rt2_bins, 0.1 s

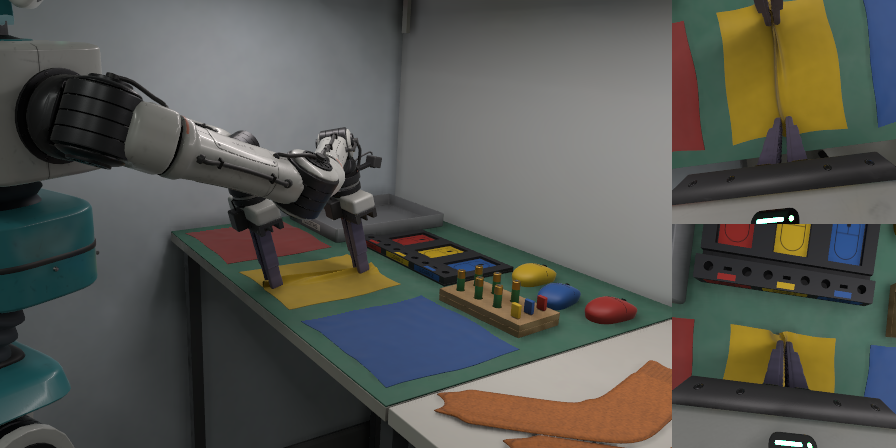R 658 -235 16, 24 -10 -97, -43 -90 -1, 4. L 486 -146 16, 24 -11 -96, -43 -90 0, 8. Base. Camera -463 -916 474, 80 53 -27, 56 -83 2

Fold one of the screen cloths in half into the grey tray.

0 128 128 128 128 128 128 244 128 128 129 128 128 128 246 128 128 128
